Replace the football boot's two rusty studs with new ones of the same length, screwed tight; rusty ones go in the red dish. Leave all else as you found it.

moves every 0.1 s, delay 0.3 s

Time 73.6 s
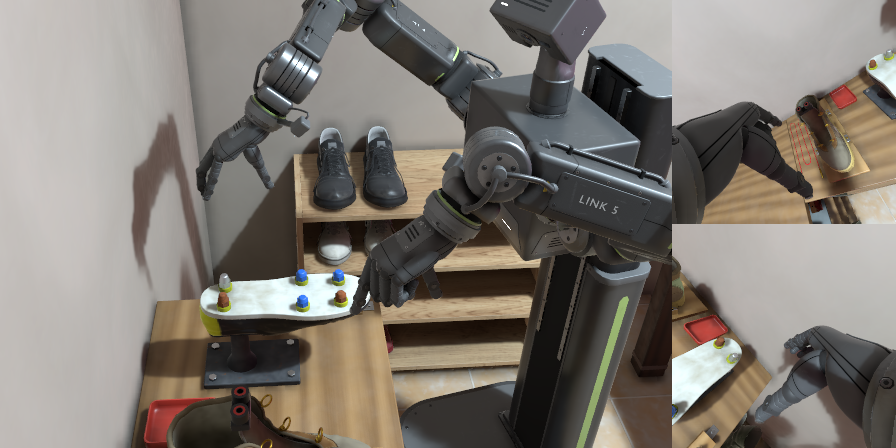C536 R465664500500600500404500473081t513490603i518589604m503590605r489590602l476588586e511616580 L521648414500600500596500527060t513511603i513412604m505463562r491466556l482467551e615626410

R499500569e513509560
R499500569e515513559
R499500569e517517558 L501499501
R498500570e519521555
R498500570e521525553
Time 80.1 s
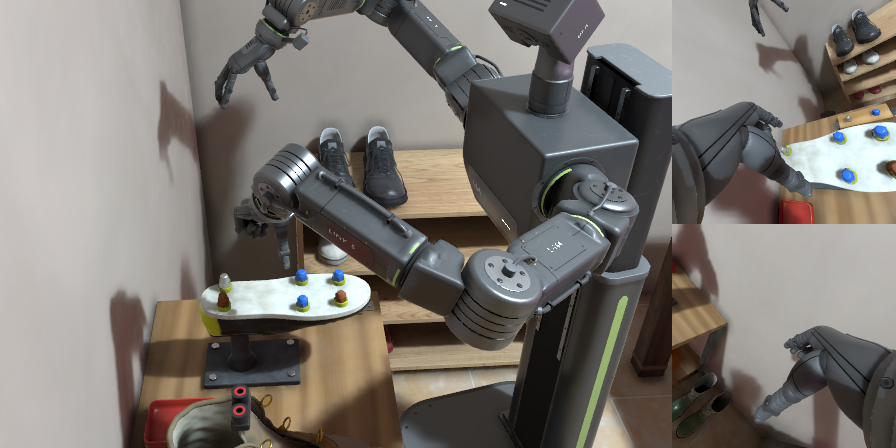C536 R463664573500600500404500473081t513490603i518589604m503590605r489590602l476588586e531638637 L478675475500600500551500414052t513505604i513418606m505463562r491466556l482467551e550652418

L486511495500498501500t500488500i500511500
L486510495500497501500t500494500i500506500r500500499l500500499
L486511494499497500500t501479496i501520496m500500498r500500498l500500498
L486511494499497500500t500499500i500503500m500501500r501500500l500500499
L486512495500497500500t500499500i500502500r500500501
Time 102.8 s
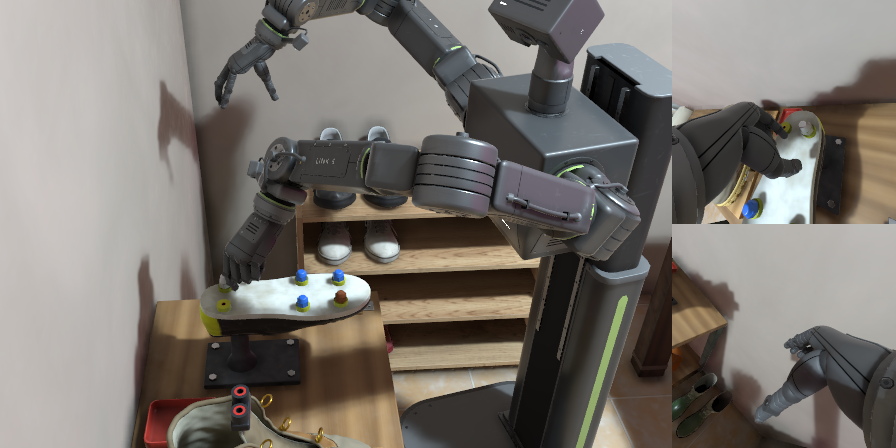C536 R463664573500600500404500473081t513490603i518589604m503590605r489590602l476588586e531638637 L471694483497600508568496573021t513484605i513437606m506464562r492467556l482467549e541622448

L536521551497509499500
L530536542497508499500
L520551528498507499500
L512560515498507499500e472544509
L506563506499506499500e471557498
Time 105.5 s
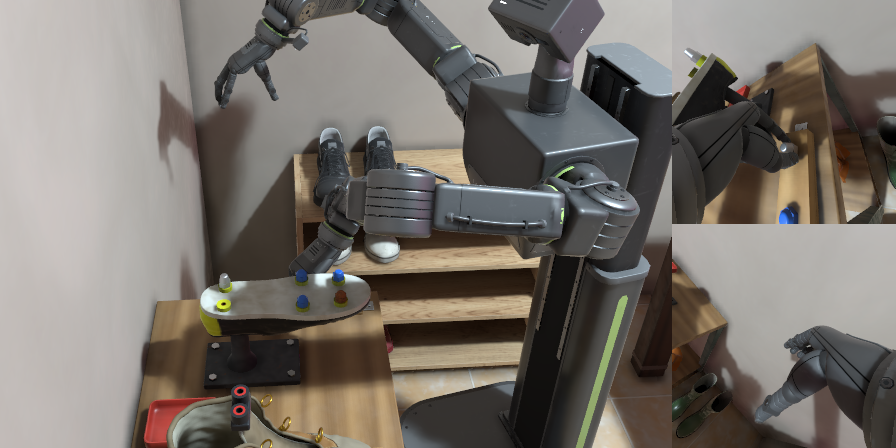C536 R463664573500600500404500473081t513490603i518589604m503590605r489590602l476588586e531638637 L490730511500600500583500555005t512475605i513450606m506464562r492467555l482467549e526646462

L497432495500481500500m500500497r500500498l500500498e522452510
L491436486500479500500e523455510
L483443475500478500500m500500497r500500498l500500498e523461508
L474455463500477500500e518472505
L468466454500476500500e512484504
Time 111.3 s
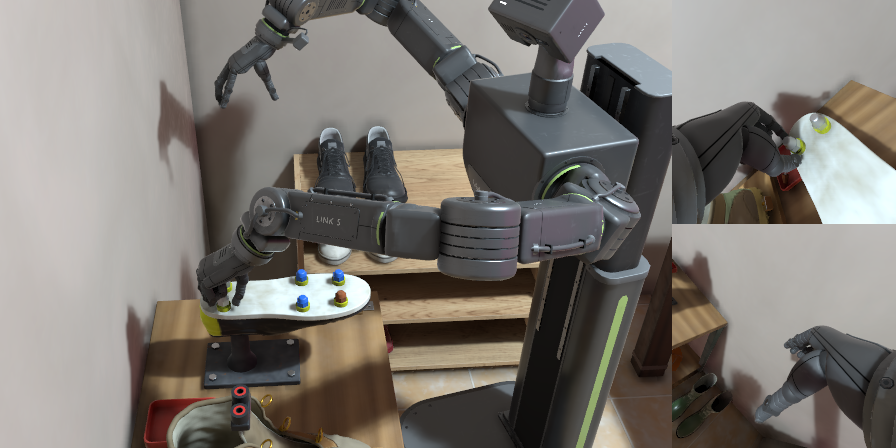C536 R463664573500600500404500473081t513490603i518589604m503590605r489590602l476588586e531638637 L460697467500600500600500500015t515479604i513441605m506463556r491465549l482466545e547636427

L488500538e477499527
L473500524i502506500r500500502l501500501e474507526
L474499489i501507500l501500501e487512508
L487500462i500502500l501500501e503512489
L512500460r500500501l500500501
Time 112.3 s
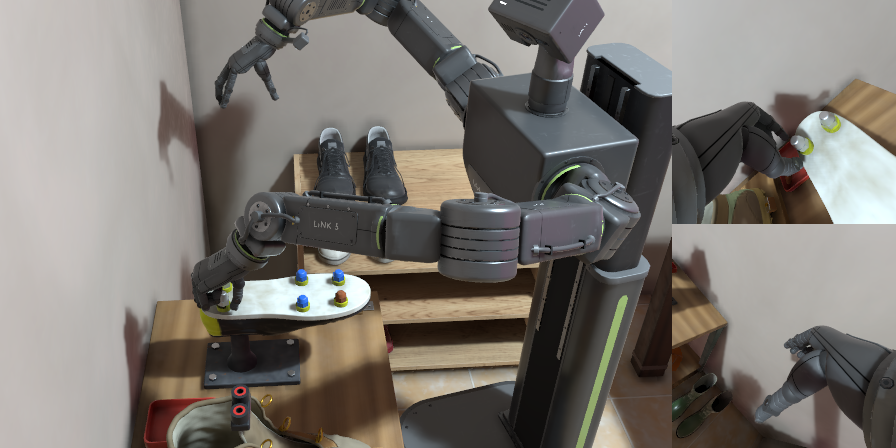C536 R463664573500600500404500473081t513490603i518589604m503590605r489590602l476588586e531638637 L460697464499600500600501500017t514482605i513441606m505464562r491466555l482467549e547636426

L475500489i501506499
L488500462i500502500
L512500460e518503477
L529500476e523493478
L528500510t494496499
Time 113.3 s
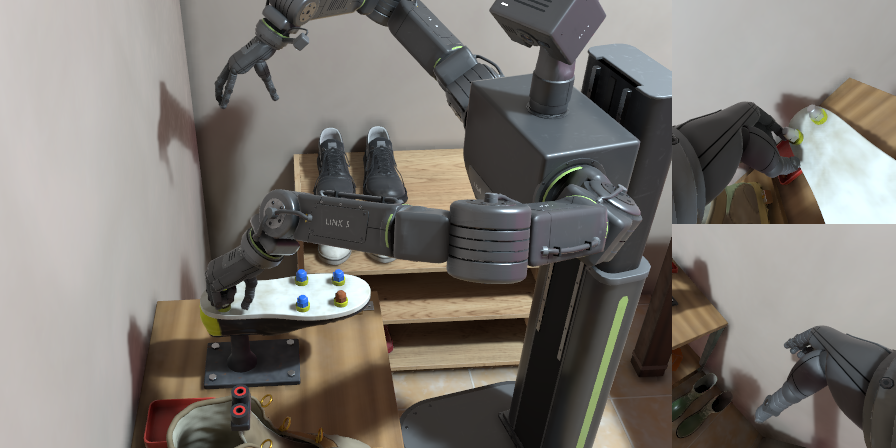C536 R463664572500600500404500472081t513490603i518589604m503590605r489590602l476588586e531638637 L463697470499600500600501501019t512480605i511434606m505464562r491467556l482467550e546634429

L512500460
L529500476
L528500511t495496499
L515499538t499499499i500500499
L491499539e479497526
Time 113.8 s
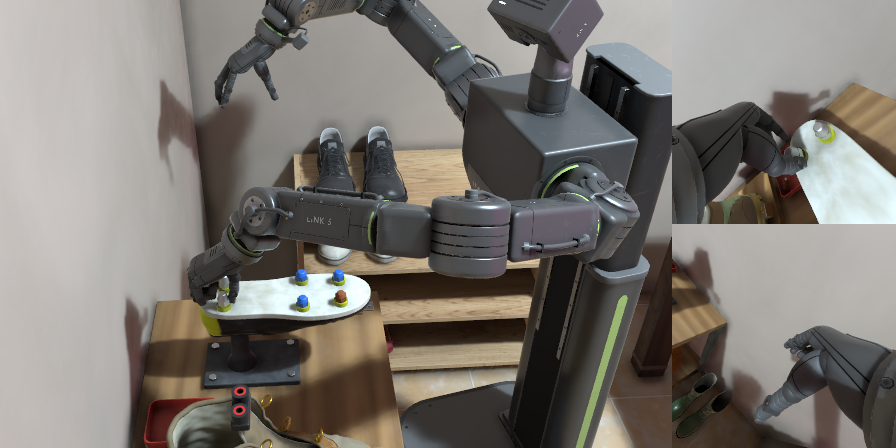C536 R463664573500600500404500473081t513490603i518589604m503590605r489590602l476588586e531638637 L459697465500600500600500500017t515483605i513441606m505464562r491467556l482467550e547636426

L474499525e475504527
L475499490i501506499e487509510
L487499462i500502500
L512500460
L529500476
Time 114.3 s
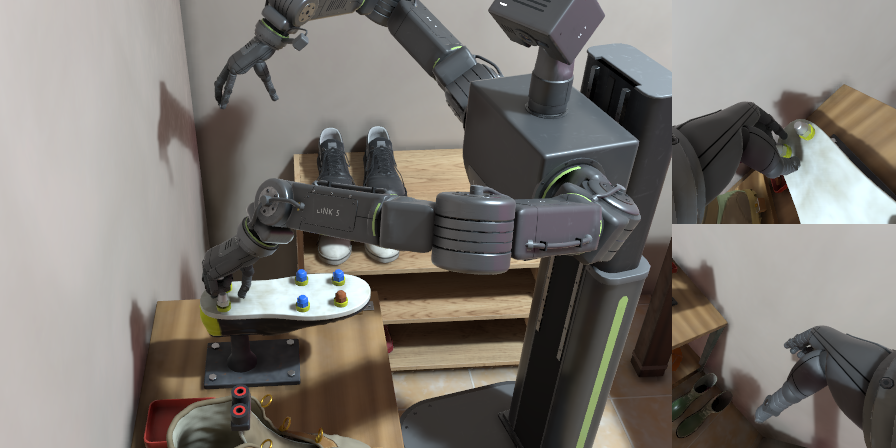C536 R463664573500600500404500473081t513490603i518589604m503590605r489590602l476588586e531638637 L460697474500600500600500500016t513481604i513439605m505464562r491467556l482467550e544635431

L528500510t495496500
L515500538t499499500e493490514
L491499539
L474499525
L475499490i501506500
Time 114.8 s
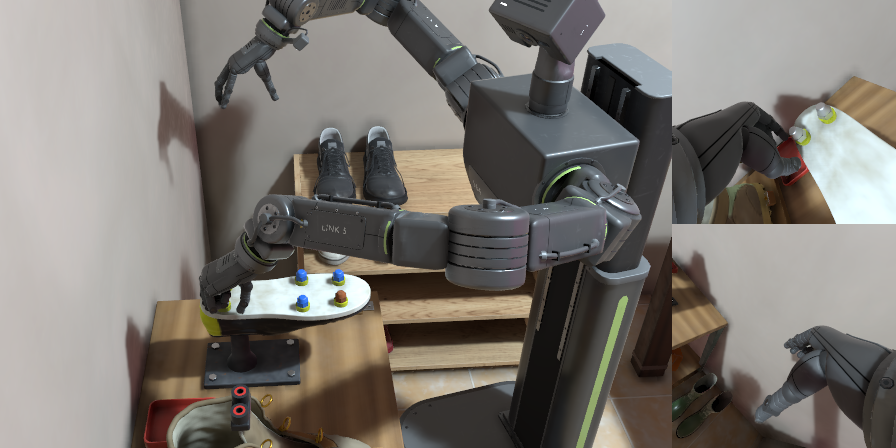C536 R463664572500600500404500472081t513490603i518589604m503590605r489590602l476588586e531638637 L463697465499600500600501500016t513481604i513441605m505464562r491467556l482467550e549636425

L487499462i500502500
L512500459e517503477
L529500476e523494477
L528500511t495495500e510490494
L515500538t499498500e493491513
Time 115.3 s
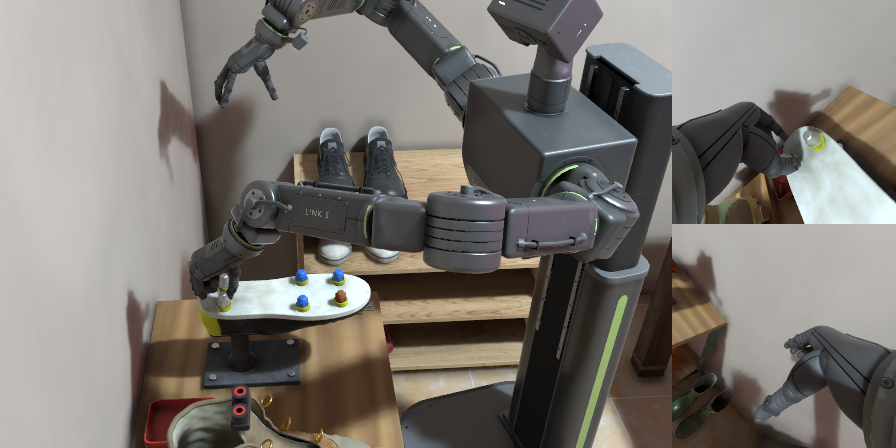C536 R463664573500600500404500473081t513490603i518589604m503590605r489590602l476588586e531638637 L457697469500600500600500500020t519485605i513441605m505464562r491467556l482467550e545638428

L491499539
L474500525
L475499490
L488499462
L512500459e518503477
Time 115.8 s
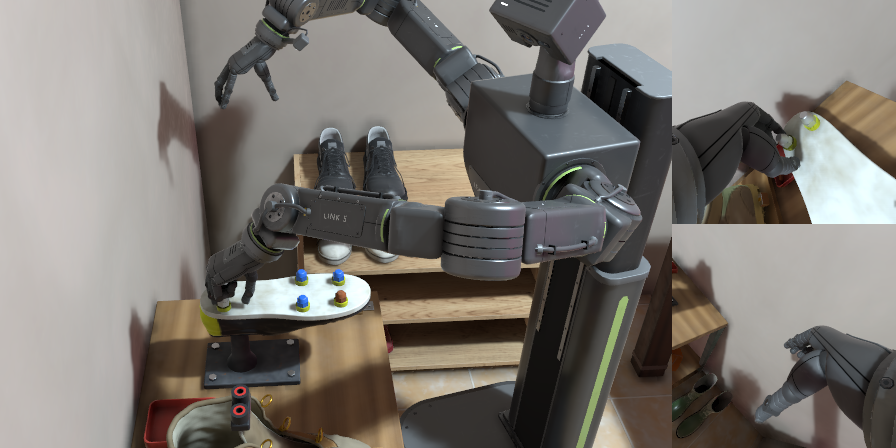C536 R463664572500600500404500473081t513490603i518589604m503590605r489590602l476588586e531638637 L461697473500600500600500500016t512480604i512438606m505464562r491467556l482467550e544635431

L529500476e523494478
L528500510t494496499
L515499538t499499500
L491499539
L474500525
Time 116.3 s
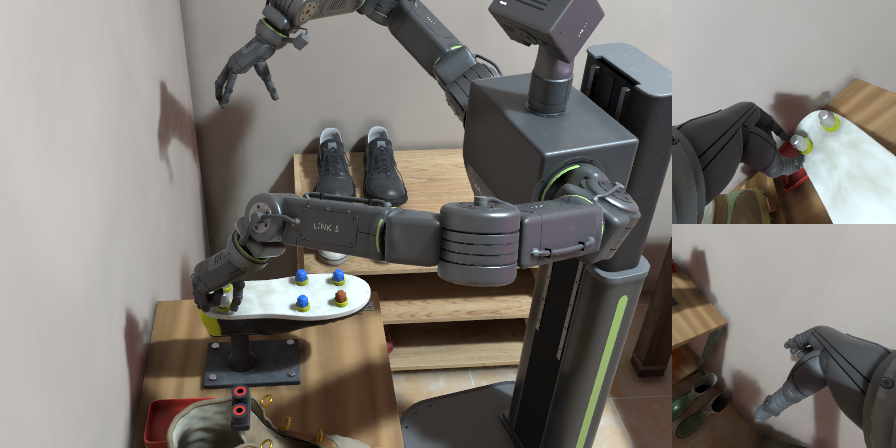C536 R463664572500600500404500472081t513490603i518589604m503590605r489590602l476588586e531638637 L462697464499600500600501500016t513481605i513441605m505464562r491467556l482467550e549636425

L475500490i501506499
L488500462i500502500e503509490
L512500460
L529500476i500499500
L528500511t495496499i500499500
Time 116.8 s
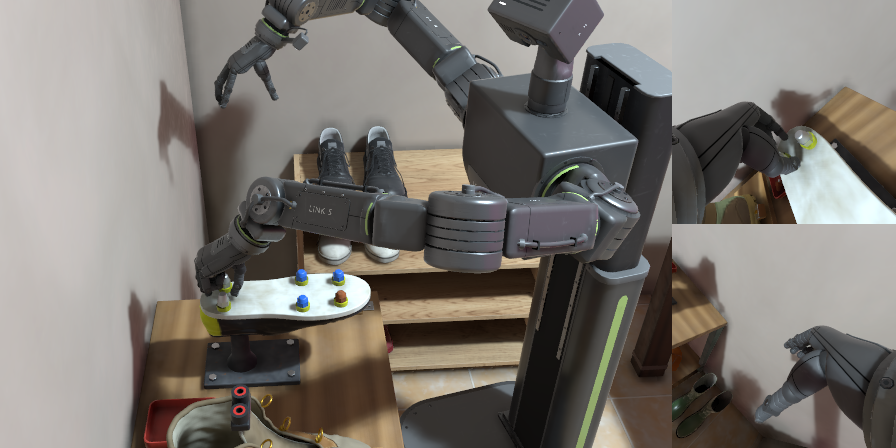C536 R462664573500600500404500473081t513490603i518589604m503590605r489590602l476588586e531638637 L457697472500600500600500500016t513481605i513441605m505464562r491467556l482467550e543638430

L515499538t499499500i500500499
L491499539i500501500e479497526
L473499524
L474499489i501506500
L486500462i500502500
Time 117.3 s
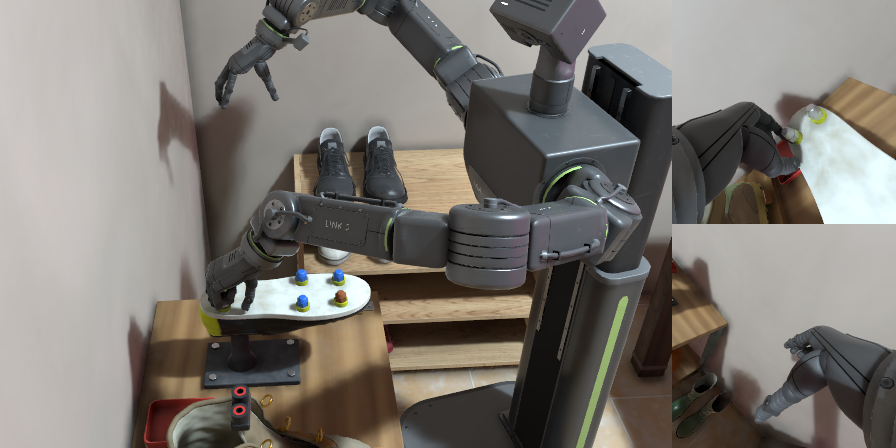C536 R463664572500600500404500472081t513490603i518589604m503590605r489590602l476588586e531638637 L464697468499600500600501501018t512481605i511436605m505464562r491467556l482467550e548636426

L504500462
L515500478
L514500500t493494499e506494496
L509500516t499498499
L504499517499502500500
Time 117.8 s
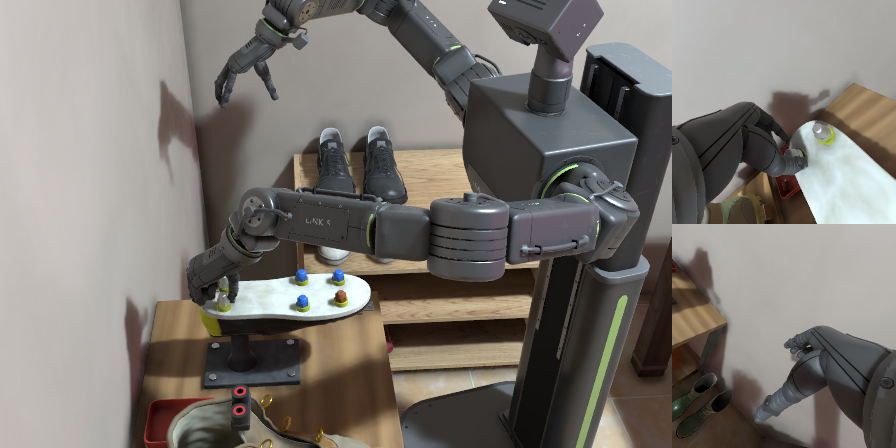C536 R463664573500600500404500473081t513490603i518589604m503590605r489590602l476588586e531638637 L457697467500600500600500500021t518486605i513441605m505464562r491467556l482467550e544638428

L502499510500504500500
L502499503500504500500
hold
hold
hold
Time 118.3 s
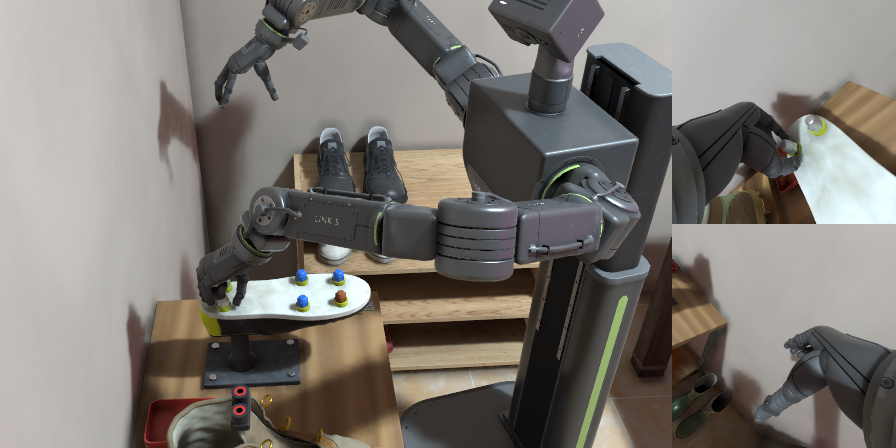C536 R463664573500600500404500473081t513490603i518589604m503590605r489590602l476588586e531638637 L460697470500600500600500498015t513480604i513441605m505464562r491467556l482467550e546637428

hold
L500499498t500496500i500506500
L499499497500501500500t500490500i500510500
L500500497500502500500t501493499i501507498r500500499
L500500498500503500500t500501500i500502500
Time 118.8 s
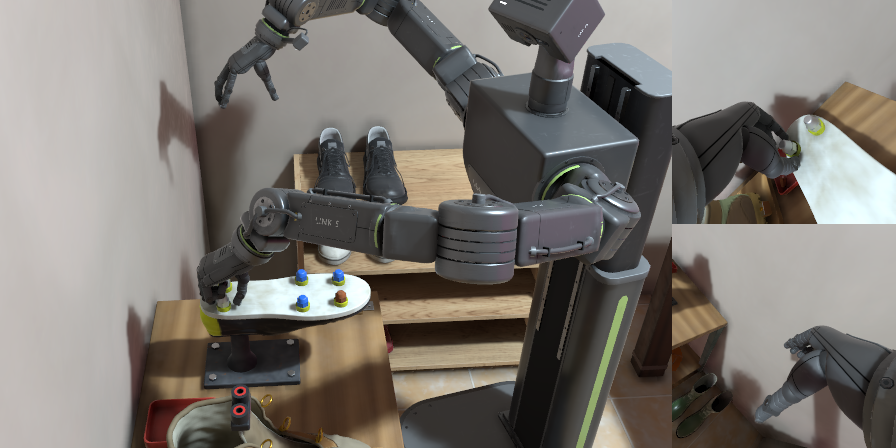C536 R463664573500600500404500473081t513490603i518589604m503590605r489590602l476588586e531638637 L460697470500600500600500496015t513481604i513441605m505464562r491467556l482467550e546637428

L501499499500501500500t500495499i501508498
L501499499500503500500t501482494i503519493m500500498r500499498l501500498
L501499500500518500500t503471487i505529485m500500497r500500497
L501499500500536500500t503470486i506529484
L501499500500550500500m500500497r500500498l501500498
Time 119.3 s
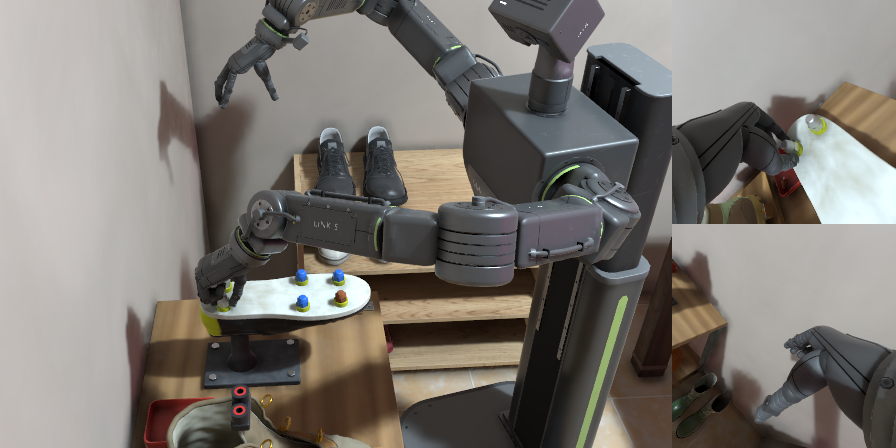C536 R463664573500600500404500473081t513490603i518589604m503590605r489590602l476588586e531638637 L459697469500600500600500494007t513476604i513448605m505464562r491467555l482467550e546637427

L501499499501556500500i506529484r500500498
L501499499501558501500m500500497r500500498l500500498
L501499500501559501500r500500498l500500498e476534518
L501499501501560501500
L502500501501557501500t498472487m500500498r500499498l500500498e466515543
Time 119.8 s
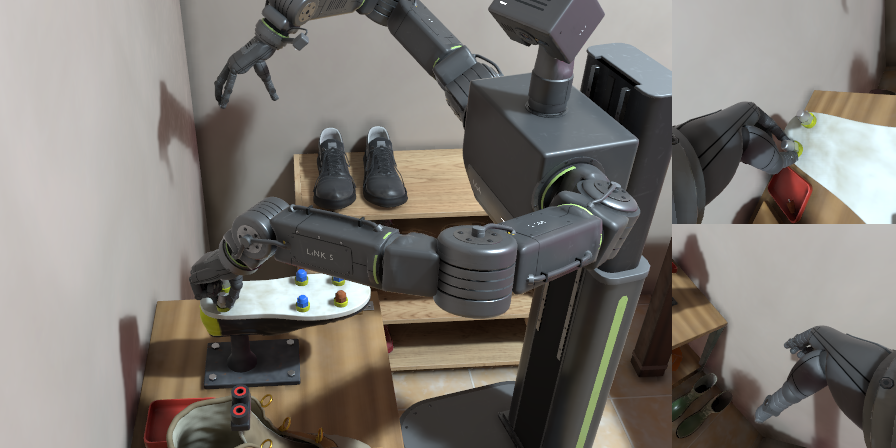C536 R463664573500600500404500473081t513490603i518589604m503590605r489590602l476588586e531638637 L459697469501600499582499442004t515473604i513450605m505463558r492466551l483467547e544650424

L503500502501541501500
L503499502500523501500t493473487m500500498r500499498l500499498
L504499501
Lt491473487m500499498r500499499
hold
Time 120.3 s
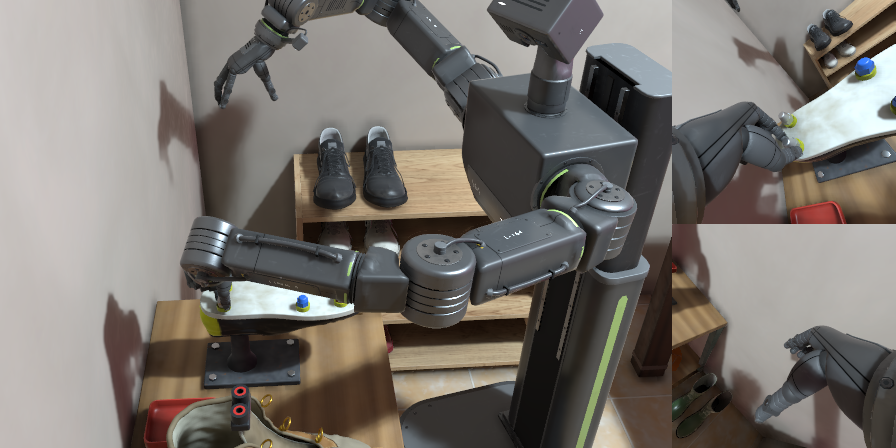C536 R462664573500600500404500473081t513490603i518589604m503590605r489590602l476588586e531638637 L458697469500600500525500403003t521472604i513450605m505463555r492466549l482466544e535657434

Lt490473487i506530483r500499499l500499500
L504499500499499500500t495486495i503516494
L505499500499496500500t500499500i500500501m500501501r500501500l500501500
L505499501500489500500t500501500i500499500l500501500
L505499501500478500500t500502500i500499500
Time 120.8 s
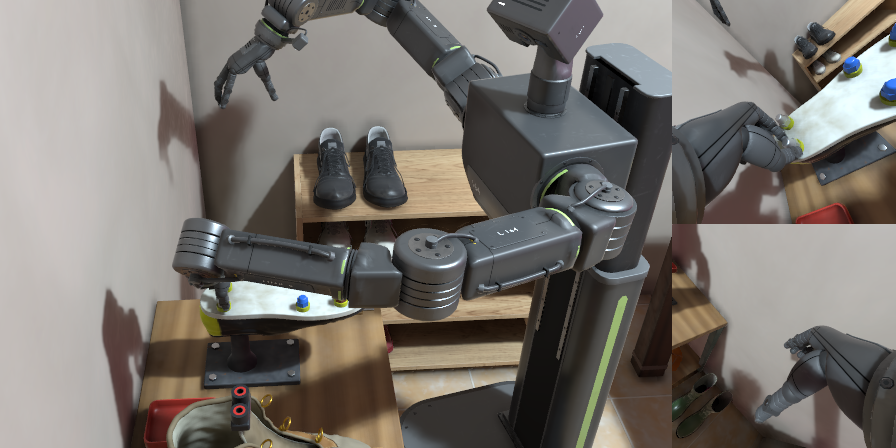C536 R462664573500600500404500473081t513490603i518589604m503590605r489590602l476588586e531638637 L458697469499600500518500402003t521472604i513449605m505462553r492464547l482465543e534657436

L504500500500468500500i500499499
L502500499499462500500t500502499i500499499e522485475
L502500499500465500500t497506500i500494499m500500502r500500503l500500502
L502499499500474501500t494506501i500494500m500500506l501501502
L502499500501485501500t494504501i500496500m500500505r500500506l501501505
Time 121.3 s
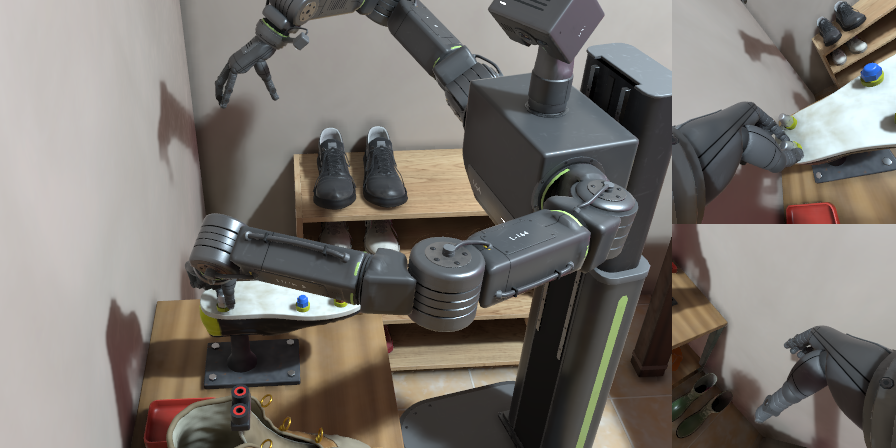C536 R463664573500600500404500473081t513490603i518589604m503590605r489590602l476588586e531638637 L459697470500600500548500412007t521475604i513446605m505463554r492466547l481466543e540655428

Lt495502501m500500505
Lt497501500
Lr500500502
Lt499500500m500500502l500500501
Lt499500500l500500501
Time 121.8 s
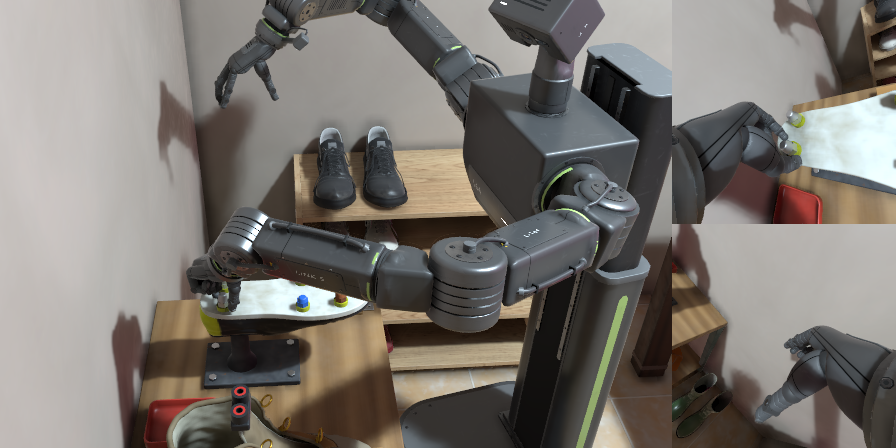C536 R463664573500600500404500473081t513490603i518589604m503590605r489590602l476588586e531638637 L460697470500600500567500426016t514480605i513441605m505464560r492466553l482467548e543651425

L501499499500499500500t499497500i500501500r500500501l500500502
L500499499500497500500t499492500i500507500
L500499499500495500500t500495500i501510501
Lt500496500i500507500
L501499499500499500500t500499500i500505500
Lt501489497i501511496m500500499r500500499l500500499
L501500500500503500500t502477491i504521490m500500497r500500497l500500498
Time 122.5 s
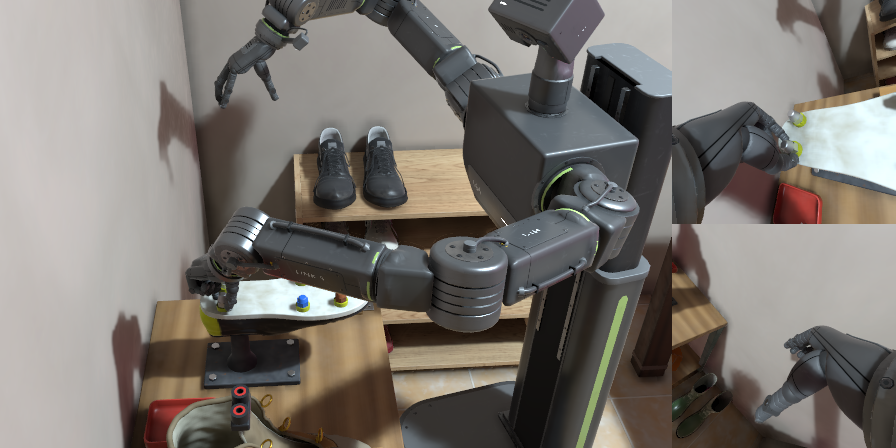C536 R463664573500600500404500473081t513490603i518589604m503590605r489590602l476588586e531638637 L459697469500600500570500428007t513475605i513447606m505464562r492466555l482467550e544650425

L501500500500516500500t504469485i506529484l501500498
L501499500500532500500m500500497l501500498
L501499500500545500500t503470485i506529484m500500497r500500498l501500498
L501499501500548500500r500500498
L502499502501536500500t498471485m500500497r500500498l500500498
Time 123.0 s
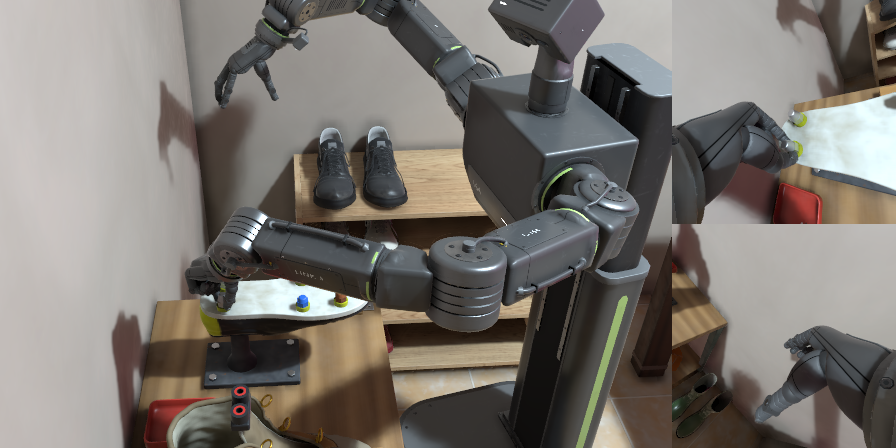C536 R463664573500600500404500473081t513490603i518589604m503590605r489590602l476588586e531638637 L459697469500600500566500425004t513473604i513450605m505464560r492466553l482467549e543651425

L503499502501521501500
Lt493471486m500500497r500500498l500500498e495499510
hold
Lt491472486m500500498r500500498l500500498
L504499501
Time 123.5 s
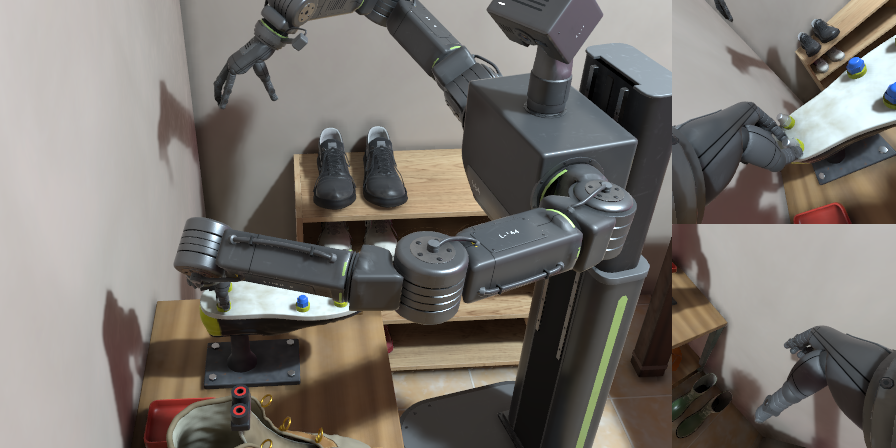C536 R462664573500600500404500473081t513490603i518589604m503590605r489590602l476588586e531638637 L458697469500600501518501402002t522472604i513450605m505463556r492466550l482467546e534658437

Lt490471486m500499499r499499499l500499499
Lt495485495i503516494
L504498501t501500500i500501500m500500501r500500501l500500501
L506492501499501499500t500501500i500499500
L510482501499502500500t500501500i500499500e501487499
L522475501499506500500t499501499i500499499e511482488
